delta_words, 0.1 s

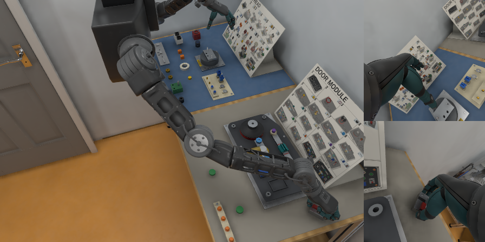R 423 1070 431, 0 100 0, 81 0 -59, 54, tips 15 11 125, 24 80 126, 6 80 125, -10 40 66. L 126 843 1297, 0 100 -1, -100 0 10, 96, tips 15 12 123, 21 -106 124, 4 -106 125, -13 -107 122. Base. Camera 1097, -6 77 64, 100 8 0

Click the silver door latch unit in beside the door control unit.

R left 1 up 1 close 18t502536492i499483497m500482495r500500497 L right 0 B500500500
